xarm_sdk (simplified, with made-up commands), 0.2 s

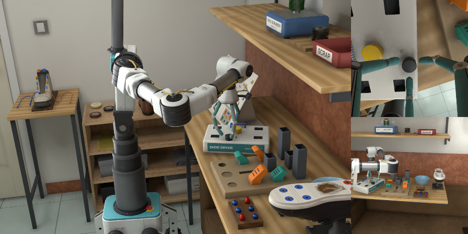R 467 -271 93, 0 0 -100, -73 -69 0, 45, tips 0 -29 199, 25 14 199, -25 14 200. Base. Camera 203 -1986 888, 2 92 -38, 100 -5 -5
arm.set_servo_cartesian([466.7, -271.0, 93.3, 179.9, 0.1, -46.6])
arm.set_gripper_position(217)
arm.move_thumb(0.0, -28.6, 199.4)
arm.move_index(24.5, 14.3, 199.2)
arm.move_middle(-25.3, 14.4, 199.6)
base.move(0.0, 0.0, 0.0)

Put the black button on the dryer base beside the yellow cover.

arm.set_servo_cartesian([466.8, -269.5, 80.3, 180.1, 0.1, -46.6])
arm.set_gripper_position(218)
arm.move_index(24.7, 14.5, 199.1)
arm.move_middle(-25.5, 14.7, 199.5)
